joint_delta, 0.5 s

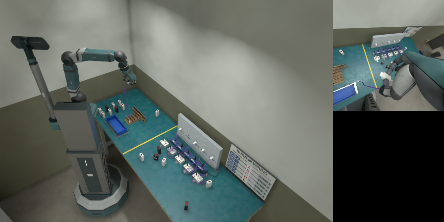R joints 94 -5 96 74 20, 58 -402 642, 22 32 -92, -33 -86 -38, 7, tips 18 29 107, 20 55 109, 6 46 62. Torso joints 819. Base. Camera -1405 -657 1617, 76 -1 -65, -1 -100 1

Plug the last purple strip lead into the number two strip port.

R498500500500502493t499503498i500492495m500500500 B522498386
